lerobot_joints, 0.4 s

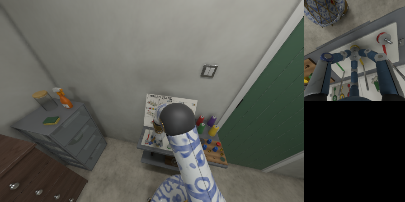R joints -49 36 -16 113 18 34 -19, 401 247 57, -1 -1 -100, 77 64 -1, 22, tips 0 -18 145, 17 10 146, -17 10 145. Torso joints 550. Base. Camera 21 177 784, 73 23 -65, 30 -95 0
{"j1.pos": -49.2, "j2.pos": 36.2, "j3.pos": -16.3, "j4.pos": 113.3, "j5.pos": 17.5, "j6.pos": 33.6, "j7.pos": -18.6, "grip.pos": 16, "thumb_x.pos": 0.0, "thumb_y.pos": -18.0, "thumb_z.pos": 145.4, "index_x.pos": 17.4, "index_y.pos": 10.2, "index_z.pos": 146.0, "middle_x.pos": -16.7, "middle_y.pos": 9.6, "middle_z.pos": 145.4, "t1.pos": 549.6, "forward.pos": 0.0, "left.pos": 0.0, "turn_left.pos": 0.0}

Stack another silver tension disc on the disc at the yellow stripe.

{"j1.pos": -48.7, "j2.pos": 37.4, "j3.pos": -15.7, "j4.pos": 113.2, "j5.pos": 17.9, "j6.pos": 32.4, "j7.pos": -18.9, "grip.pos": 5, "thumb_x.pos": 1.0, "thumb_y.pos": -4.1, "thumb_z.pos": 138.5, "index_x.pos": -4.6, "index_y.pos": -2.8, "index_z.pos": 132.0, "middle_x.pos": 1.7, "middle_y.pos": 1.2, "middle_z.pos": 135.4, "t1.pos": 549.6, "forward.pos": 0.0, "left.pos": 0.1, "turn_left.pos": 0.0}
